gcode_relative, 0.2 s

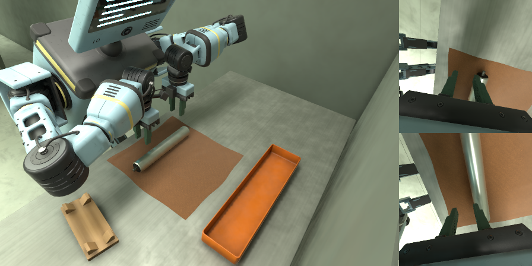R 328 -63 78, 1 0 -100, 100 1 1, 34. L 314 127 82, -1 1 -100, 100 0 -1, 34. Base. Camera 831 -510 667, -41 64 -64, 80 59 8

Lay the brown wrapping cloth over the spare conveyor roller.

T1 G91 G1 X-21.5 Y-22.2 Z-7.2
T2 G91 G1 X-15.1 Y-27.6 Z-16.5
